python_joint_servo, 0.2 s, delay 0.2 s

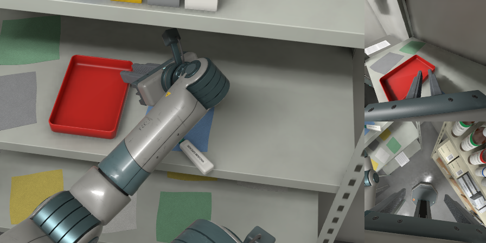R joints 115 12 -85 109 -64 91 -82, 441 43 271, 0 0 -100, 0 -100 0, 128. L joints 55 18 -4 58 -42 -102 70, 729 625 71, -7 81 -58, 100 9 0, 20. Torso joints 793. Camera 305 -107 997, 37 49 -79, 80 -59 1
right.servo_j([2.009, 0.205, -1.488, 1.901, -1.112, 1.589, -1.423])
right.gripper.move(0.128)
left.servo_j([0.960, 0.308, -0.061, 1.013, -0.741, -1.774, 1.221])
left.gripper.move(0.020)
torso.move(0.793)

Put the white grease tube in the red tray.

left.servo_j([0.928, 0.225, -0.097, 1.108, -0.784, -1.867, 1.220])
left.gripper.move(0.037)
